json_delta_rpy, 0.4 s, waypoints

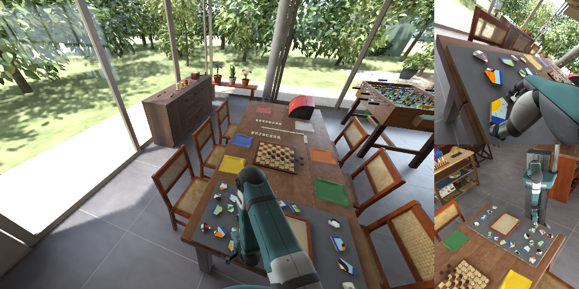R 385 134 792, 0 9 -100, 98 22 2, 44, tips 15 6 124, 15 87 126, 6 43 74. Base. Camera 26 183 1744, 79 9 -61, 11 -99 0

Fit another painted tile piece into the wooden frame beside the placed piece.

{"arm": {"position": {"x": 0.2, "y": -2.0, "z": 30.0}, "rotation": {"roll": -0.3, "pitch": -0.1, "yaw": 0.0}, "thumb": {"thumb_x": -0.1, "thumb_y": 0.1, "thumb_z": 0.0}, "index": {"index_x": 0.0, "index_y": 0.2, "index_z": 0.0}, "middle": {"middle_x": 0.0, "middle_y": 0.0, "middle_z": 0.1}}, "base": {"forward": 0.2, "left": 0.0, "turn_left": 0.0}}
